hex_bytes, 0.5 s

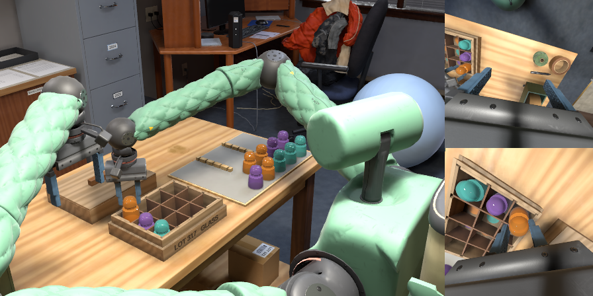R -279 770 1264, 0 100 1, -99 0 -13, 40. L -321 557 965, 0 100 0, -58 0 -81, 110. Base. Camera 883, -1 43 90, 100 2 0

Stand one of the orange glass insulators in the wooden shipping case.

7FE7FD98A800800800BA2800800800800800800000800800800
